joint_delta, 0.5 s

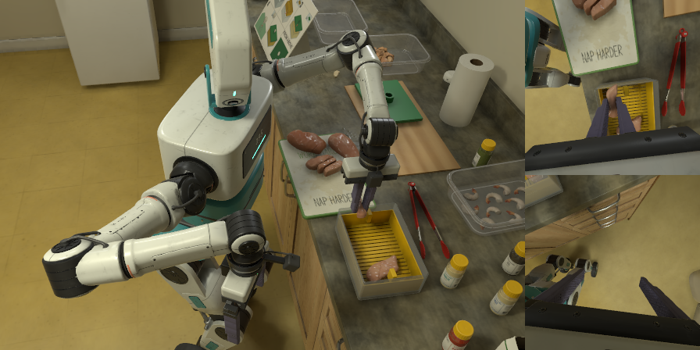R joints 33 111 -9 126 -60 99 -149, 269 -395 159, 0 0 -100, 0 -100 0, 128. L joints 120 10 -106 86 -59 84 9, 433 0 124, -1 1 -100, 88 48 -1, 18. Torso joints 344. Base. Camera 451 -846 1048, -23 66 -71, 94 34 2

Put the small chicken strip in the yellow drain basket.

R502500498500500500499500 L431465462488442430513497 B500500500
